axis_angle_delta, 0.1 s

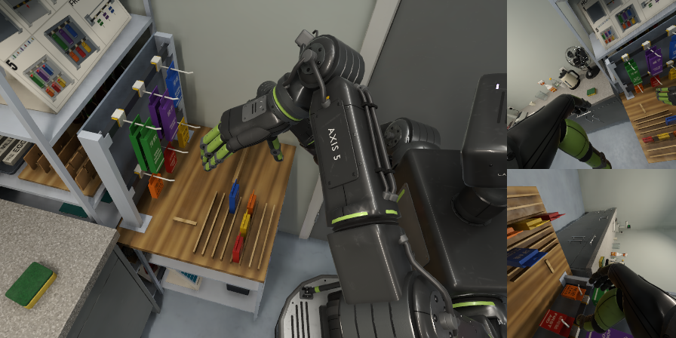R 507 -342 266, 69 -18 -70, 24 97 0, 61, tips 15 9 125, 21 85 126, 4 85 126, -12 85 122, -28 87 109. L 422 -67 583, 0 0 -100, -100 0 0, 96, tips 15 12 123, 21 -106 124, 4 -106 125, -13 -107 122, -28 -104 102. Base. Camera 418 304 1044, -2 -59 -80, -100 -2 4

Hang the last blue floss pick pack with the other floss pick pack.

right position: -3.2 1.8 -4.0; rotation: -0.09 0.96 0.25 0.3; gripper: 6.2; thumb: 0.0 0.0 0.0; index: 0.0 0.0 0.0; middle: 0.0 0.1 0.0; ring: 0.0 0.0 0.0; little: 0.0 0.0 0.0
left position: 0.0 0.0 0.0; rotation: 0.49 -0.77 0.40 0.1
